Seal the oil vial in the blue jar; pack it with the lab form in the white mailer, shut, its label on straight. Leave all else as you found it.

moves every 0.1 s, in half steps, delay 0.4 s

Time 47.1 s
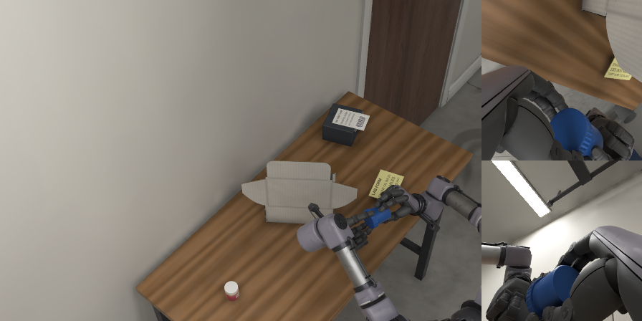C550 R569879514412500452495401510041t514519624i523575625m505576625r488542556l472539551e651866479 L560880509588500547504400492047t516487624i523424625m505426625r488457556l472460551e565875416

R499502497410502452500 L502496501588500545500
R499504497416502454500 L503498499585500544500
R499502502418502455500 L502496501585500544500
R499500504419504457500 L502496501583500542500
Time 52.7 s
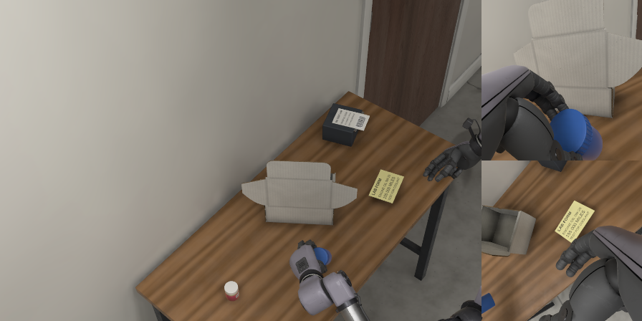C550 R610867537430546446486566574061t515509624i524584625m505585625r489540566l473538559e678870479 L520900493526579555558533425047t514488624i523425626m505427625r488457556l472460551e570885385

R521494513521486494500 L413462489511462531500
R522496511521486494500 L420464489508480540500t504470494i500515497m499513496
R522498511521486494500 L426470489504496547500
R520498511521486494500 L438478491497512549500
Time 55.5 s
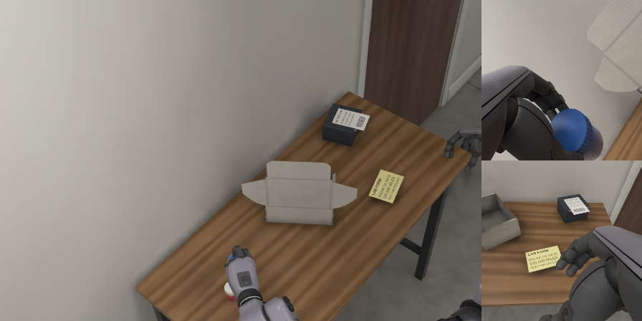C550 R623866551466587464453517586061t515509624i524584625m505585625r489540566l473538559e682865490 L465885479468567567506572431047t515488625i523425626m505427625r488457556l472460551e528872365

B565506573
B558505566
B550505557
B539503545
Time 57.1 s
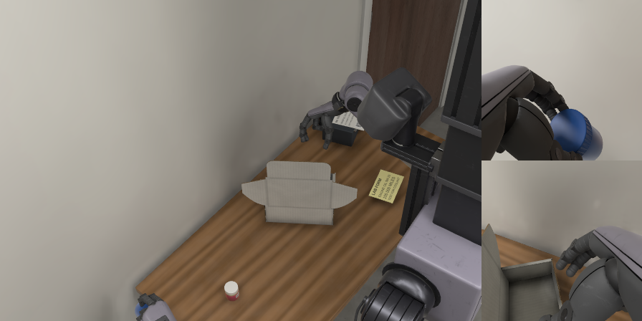C550 R527866574483587454423517561061t515509624i524584625m505585625r489540566l473538559e609865540 L410884447444566550532572439047t514488624i523425626m505427625r488457556l472460551e513872366

R496524492501492498500t499505500i500495500m500495500 L514456509532484519500t503469494i500515497m499513496
R494528492500490500500t499504500i500495500m500495500 L517454507536484520500
R492526493500490500500t500504500 L517456506534484517500i500515496m499513495
R489524494500490500500i500499500m500499500 L520458504534484517500t503468493i500516496m499514495
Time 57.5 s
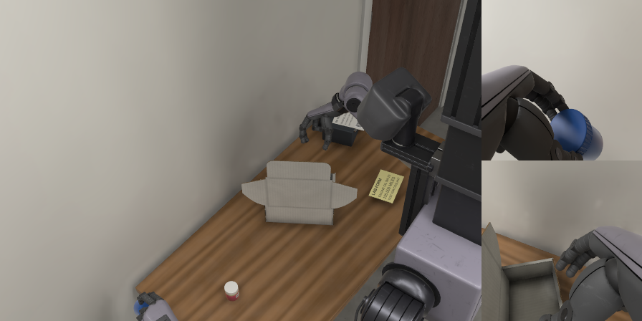C550 R527868574484587454422518560055t516512624i524581625m505582625r489540566l473538559e608866539 L410880447438559552531579447047t515488625i523425626m505427625r488457556l472460551e517875368

R489520496502492501500t501511498i500495499m500495499r500500498l500500499 L522460505533484515500i500516496m499513495
R486520498501492503500t500501500i500499500m500499500r500499500l500500501 L527456502537484514500i500515497m499513496
R486522498501492503500t500505500i500497500m500497500l500500499 L536448499543484516500
R482522498503490503500t500496501i500502501m500502501l500500501 L550442501548488520500
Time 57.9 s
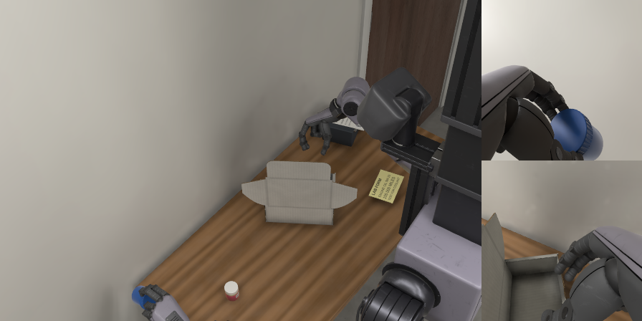C550 R526873572488587453418518554044t515517624i523576625m505576625r489540566l473538559e606868536 L413870449426537556525592471047t515488625i523425625m505427625r488457556l472460551e524879373

R479520500503490503500r500500501 L563436506545498525500
R479520501503490505500i500502500 L570438510532512531500
R479520500503490505500 L577444514517524537500
R477520499504490506500 L578456519500536538500i500516497m499514496
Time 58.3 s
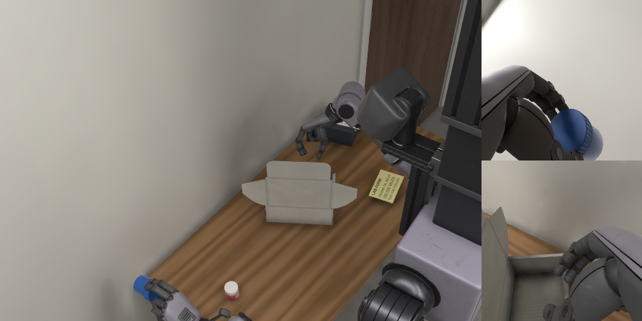C550 R523878571489587453414516549037t515522624i523573625m505574625r489540565l473538559e603869534 L419859449417513554516599500047t515488625i523425625m505427625r488457556l472460551e533883382

R477518501505492504500 L575468520483544539500
R476516503503492503500 L569478520469546536500
R476514503503492505500 L563488520462546534500
R476516503504490506500 L557496520457546530500
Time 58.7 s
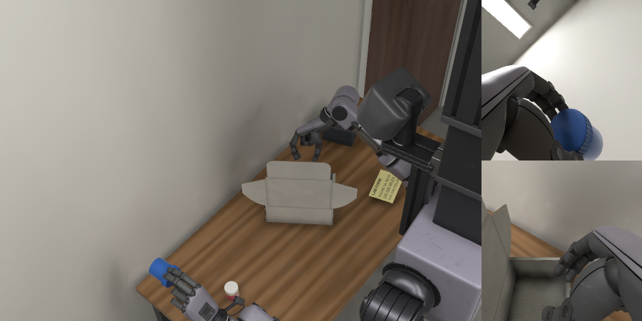C550 R519882572490588454411512543042t515519624i523575625m505575626r489540566l473538560e599869533 L434846451423484562495598519047t515488625i523425625m505427625r488457556l472460551e539885388

R474516502504490506500 L550502520453546529500
R473514504505492504500 L546504521450544526500
R475514507505492504500 L543506522448544523500
R475514505505492504500 L539512521446540518500
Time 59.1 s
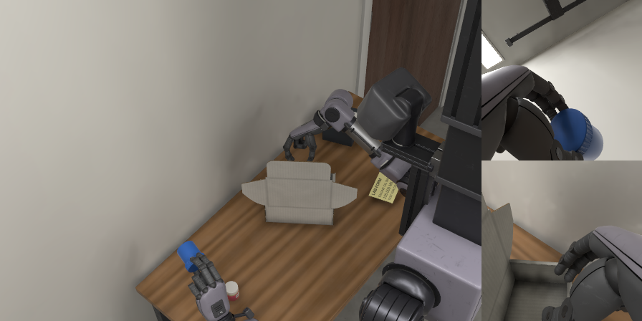C550 R514885572490589455408509538042t515519624i523575625m505575626r489540566l473538560e595869532 L449842456450484585476597504047t515488625i523425625m505427625r488457556l472460551e533882377

R475512505505492504500 L537518522442536517500
R473512504505494504500 L532522523439532514500
R475512505505494504500 L531524522438526509500
R475512507505492504500 L529528522435518506500
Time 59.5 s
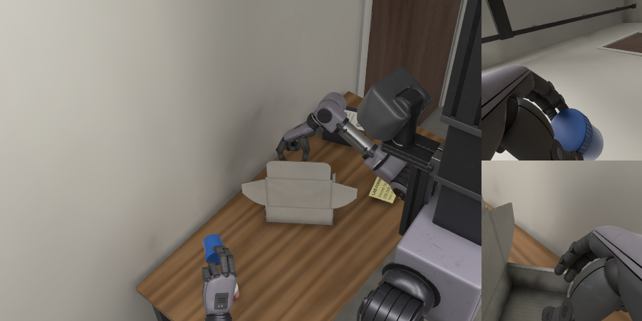C550 R509888573491590458405505532042t515519624i523575625m505575626r489540566l473538560e590867531 L460844461479510597457588482047t515488625i523425625m505426625r488457556l472460551e520876368

R475512507505492504500 L527532521434512504500
R475510507503494503500 L521532519432502501500
R477512505503494503500 L517532518432492501500
R477510505503494503500 L515532513435480500500
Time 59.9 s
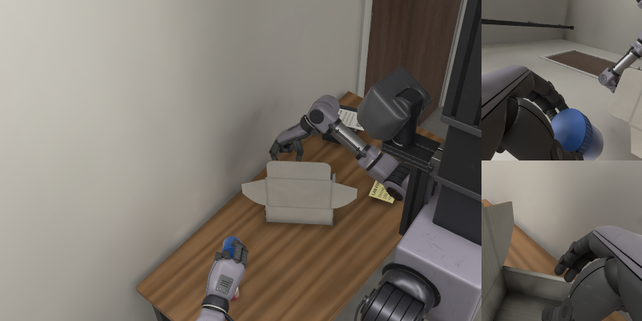C550 R504891574490591460404501527042t515519624i523575625m505575626r489540566l473538560e585865531 L468851466496548587444571458047t515488625i523425625m505426625r488457556l472460551e509871369

R477510505504494501500 L510530509439472499500
R477508505504494501500 L509526505446464497500
R475510505504494501500 L508520502451456497500t503469494i500516497m499514495
R477508507504494501500 L507518498458450495500i500516497m499514495
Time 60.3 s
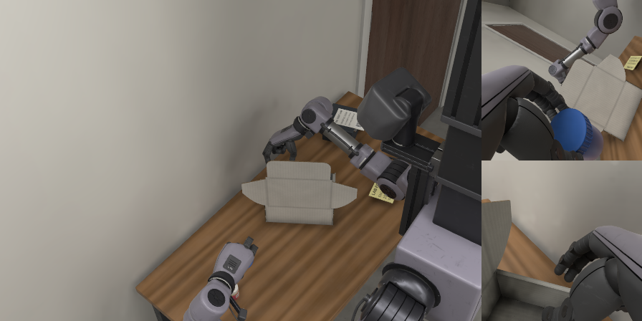C550 R499894575490592462402499522042t515519624i523575625m505575626r489540566l473538560e580862531 L473859469495583556443543430047t515488625i523425625m505426625r488457556l472460551e503870378

R477510505504494501500 L505514497464446495500i500516497m499514495
R479508506504494501500 L504512495470446495500i500516496m499514495
R482506503502494501500 L504506495476454496500i500516496m499514495
R489504503502496501500 L501504496484466497500i500516496m499514495
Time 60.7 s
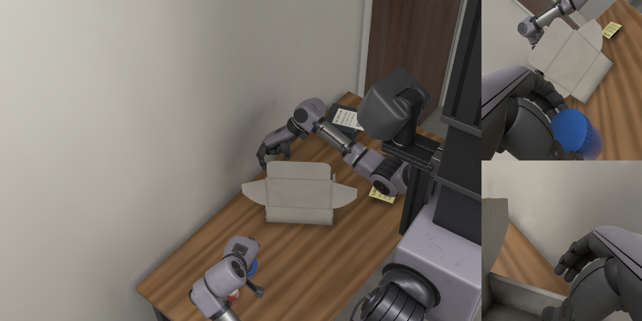C550 R494895577491593464402497517042t515519624i523575625m505575626r489540566l473538560e575859532 L475865468487597519466514407047t515488625i523425626m505426625r488457556l472460551e502871388

Li500516497m499514495
L500500500i500516497m499514495
Li500515497m499513495
Li500516497m499514496
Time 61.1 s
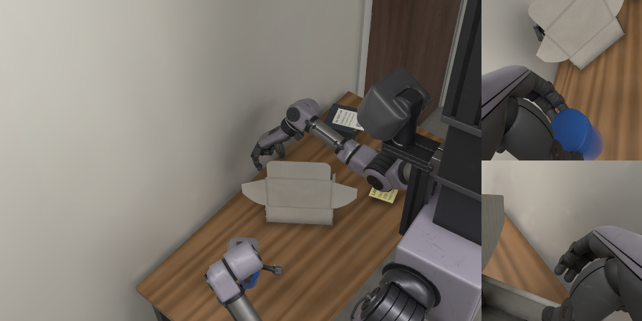C550 R490897577492593465401497513042t515519624i523575625m505575626r489540566l473538560e571854533 L476867466488599494501494400047t515488625i523425625m505427625r488457556l472460551e505873395

R500502500t500502500i500499500m500498500 Lt503468493i500516497m499514496
R499520496t500505500i500495500m500495500 Li500516497m499514496
R501540490t500505500m500494500 Li500516497m499514495
R502556486t500505500i500495500m500494500 Li500516496m499514495
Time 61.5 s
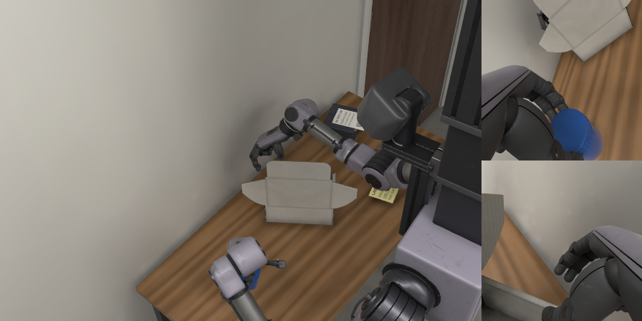C550 R490897578492593465401496513042t515519624i523575625m505575626r489540566l473538560e571854533 L476868466489599493505493400047t515488625i523425625m505427625r488457556l472460551e505873396

R502558486t500504500i500495500m500494500 Li500516496m499514495
R501548490t499504500i500495500m500494500 Li500516496m499514495
R502536494t499504500i500495500m500494500 Li500516497m499514495
R501520498t500505500i500495500m500494500 Li500516497m499514495
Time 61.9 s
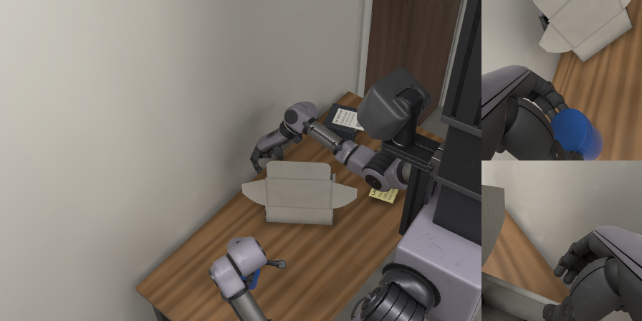C550 R490902576492593465401496513032t516523624i523571625m505570626r489540566l473538560e571856532 L476868466489599493505493400047t515488625i523425625m505426625r488457556l472460551e505873396

Rt500505500i500495500m500494500 Li500516497m499514495
Rt500505500i500495500m500494500 Li500516497m499514496
Rt500505500i500495500m500494500 Li500516497m499514496
Rt500505500i500495500m500494499 Li500516497m499514496
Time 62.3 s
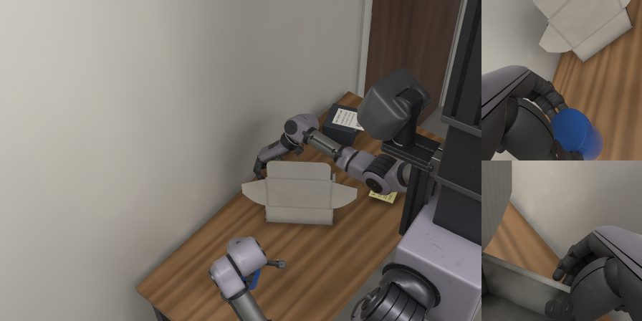C550 R490912575492593465401496513021t515528625i522565625m505563626r489540566l473538560e571856531 L476868466489599493505493400047t515488625i523425625m505427625r488457556l472460551e505873396

Rt500505500i500495500m500498499 Li500516497m499514495
R502500501500502500500t500500499i500495500 Li500516497m499514495
R506500508500510500500t500502499i500497500m500498499 Li500517497m499514495
R510500516500522500500t501510497i500496498m500494497r500500499l500500499 Li500516497m499514495
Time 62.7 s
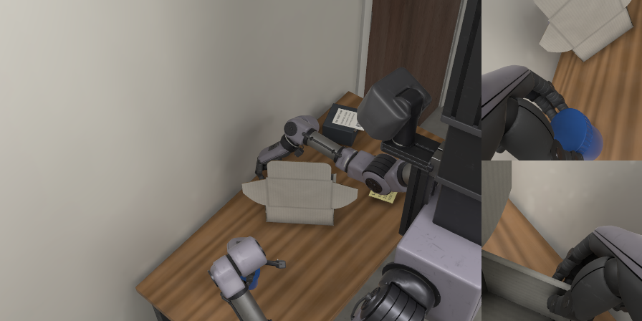C550 R490912575492593465401496513009t515534625i521559625m505557626r489540566l473538560e571856531 L476868466489599493505493400047t515487624i523424625m505426625r488457556l472460551e505873396

R515500524500534500500t502518494i500494497m500491496r500500497l500500497 Li500516496m499514495
R520500530500542500500t503524492i499492496m500489495 Li500516496m499514495
R526500531500548500500t503522492r500500497l500500497 Li500516496m499514495
R530500531500550500500m500488494r500500497l500500498 Li500516497m499514495
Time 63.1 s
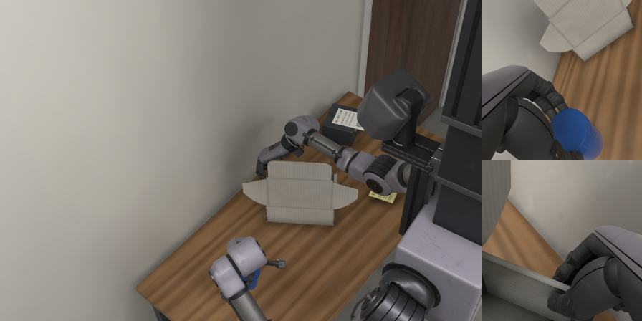C550 R491912576491593466402496517007t515533625i521555626m505556626r489540566l473538560e573859530 L476868466489599493505493400047t515487624i523424626m505426625r488457556l472460551e505873396

R533500527500550500500i499491496r500500497l500500498 Li500516497m499514495
R536500524500550500500r500500497l500500498 Li500516497m499514495
R538500520500552500500 Li500516497m499514496
R541500517500552500500i499491497r500501497l500501498 Li500516497m499514496
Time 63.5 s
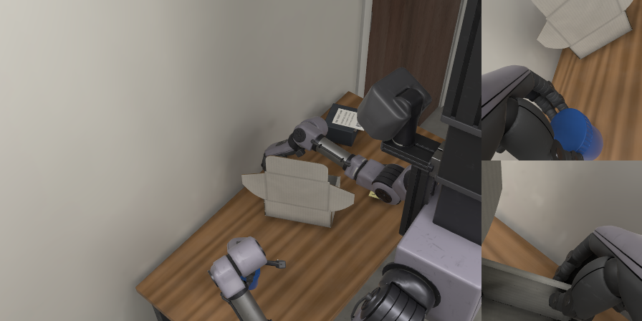C550 R495912582481593470411497546004t514536624i521556625m505556626r489540563l473538556e581867525 L476868466489599493505493400047t515488624i523425625m505426625r488457556l472460551e505873396

R542500513500552500500 Li500516497m499514496
R544500512500550500500 Li500516497m499514495
R546502506500552500500r500501499l500501498 Li500517497m499515495
R547502503500552500500 Li500517497m499515495
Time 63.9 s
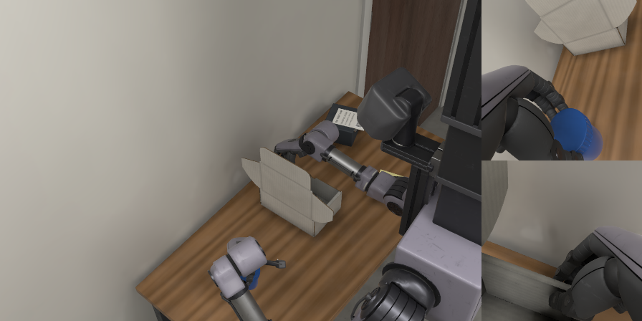C550 R502912587471593479433497574004t514536624i521555625m505555626r489540559l473538554e588874519 L476868466489599493505493400047t515487624i523424625m505426625r488457556l472460551e505873396

R547502498500552500500 Li500516497m499514495
R547500496501550498500r500501499l500501499 Li500516496m499514495
R549500493501550498500 Li500516496m499514495
R548502488500552500500 Li500516496m499514495
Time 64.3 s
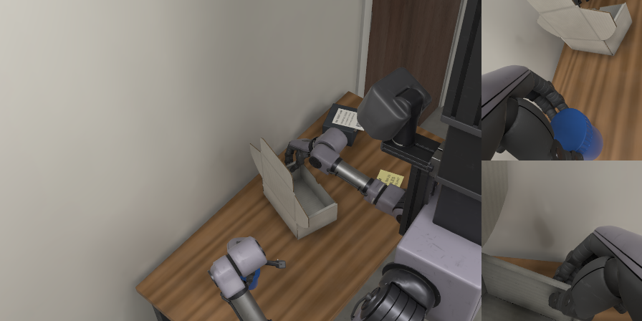C550 R511912589465593490464496593004t514536624i521555625m505556626r488541557l472539552e593878511 L476868466489599493505493400047t515487624i523424625m505426625r488457556l472460551e505873396

R547502484498552499500 Li500516497m499514496
R546502481498552499500 Li500516497m499514495
R542500480498548499500 Li500516497m499514495
R538502479499546497500 Li500516497m499514495
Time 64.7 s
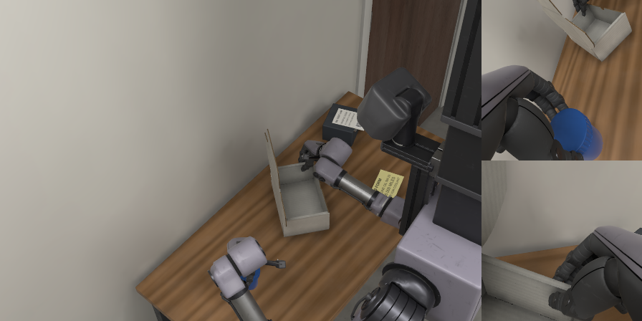C550 R521911589464593503498496600004t514536624i521555625m505556626r488542556l472540551e595881503 L476868466489599493505493400047t515487624i523425625m505426625r488457556l472460551e505873396

R534502479499540497500 Li500516497m499514496
R524502483501534498500 Li500516497m499514496
R514502490500520500500 Li500516497m499514496
R506502496 Li500516497m499515495
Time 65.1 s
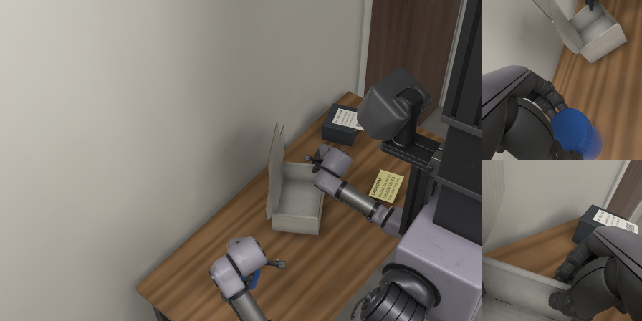C550 R531911586467593515533497594004t514536624i521555625m505555626r488542556l472540551e595882497 L476868466489599493505493400047t515487624i523424625m505426625r488457556l472460551e505873396

R502500501498502499500 Li500517497m499515495
R500500500 Li500517497m499515495
Li500516497m499515495
Rt503517494i499493497m500491496 Lt502469494i500516497m499515495
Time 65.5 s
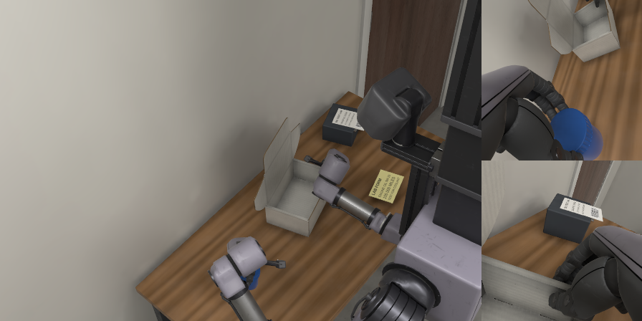C550 R535912583471593521551496586004t514536624i521555625m505555626r488542556l472540551e594882494 L476868466489599493505493400047t515487624i523424625m505426625r488457556l472460551e505873396

Rt501506498i500497499m500497499 Li500516497m499515495
Rt500499500i500501500m500501500 Lt502469493i500516496m499515495
Li500516496m499515495
Ri500501500 Li500516497m499515495
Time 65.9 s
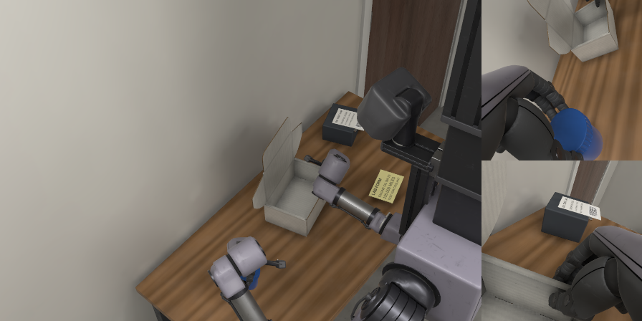C550 R535912583471593521551496586004t514536624i521555625m505555626r488542556l472540551e594882494 L476868466489599493505493400047t515487624i523424626m505426625r488457556l472460551e505873396

Rt500499500i500501500m500501500 Lt503469494i500516497m499515495
Rt500498500i500503500m500503500 Li500516497m499515495
Rt500494500i501506500m500508500r500499502l500499502 Li500516497m499515495
Rt500492500i501509500m500510499r500499505l501498505 Li500516497m499515495
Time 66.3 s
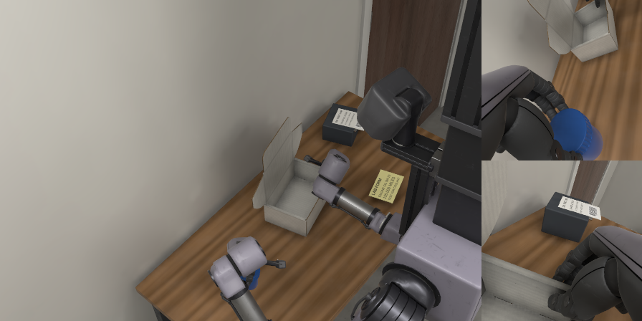C550 R535912583471593521551496586008t514534625i521557625m505557626r488542556l472540551e593882494 L476868466489599493505493400047t514487624i523425625m505426625r488457556l472460551e505873396

Rt501494500m500507499r500498506l501498506 Lt504469493i500516497m499515495
Rr500498506l500499505 Li500516497m499515495
Ri500502500r500499505l500499504 Li500516497m499515495
R500498500 Li500516496m499514495
